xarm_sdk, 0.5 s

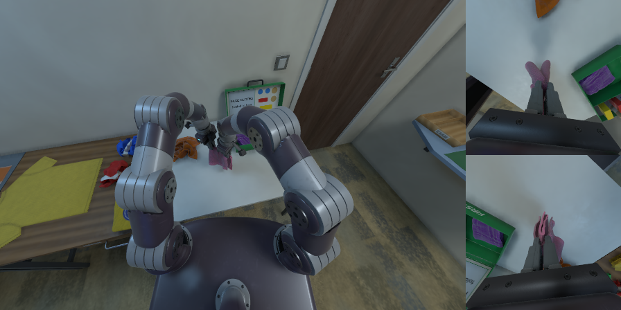R 471 29 208, 15 3 -99, -83 55 -10, 9. L 521 111 209, 3 -15 -99, 83 -55 11, 10. Base. Head 0 54. Camera 16 1 837, 58 0 -81, 0 -100 0
right.set_servo_cartesian([470.8, 28.7, 207.7, -174.0, 6.2, -123.1])
right.set_gripper_position(82)
left.set_servo_cartesian([520.8, 111.1, 208.8, 173.6, 6.3, 55.8])
left.set_gripper_position(93)
base.move(0.0, 0.0, 0.0)
head.move(0.0, 54.4)

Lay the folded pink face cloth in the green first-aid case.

right.set_servo_cartesian([499.9, 13.5, 213.8, -170.8, 6.4, -107.6])
right.set_gripper_position(63)
left.set_servo_cartesian([526.4, 107.6, 215.9, 170.1, 6.2, 70.5])
left.set_gripper_position(61)
base.move(0.1, 0.0, 0.0)
